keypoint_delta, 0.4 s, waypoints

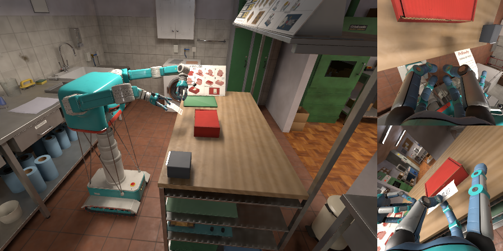R -118 507 1098, 95 30 -9, -30 95 4, 0, tips 0 -2 123, 82 0 119, 0 5 122, -76 0 121. L -38 515 1212, -5 83 -55, 65 -40 -65, 20, tips 0 16 123, 16 0 123, 0 -17 123, -16 0 123. Base. Camera 688, 1 52 85, 100 -3 0

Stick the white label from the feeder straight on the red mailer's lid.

R500500509500500500500500501t500521484i503500498m500472477r500500500 L500500500496502502502498497t500500500i500500500m500500500r500500500 B500500500
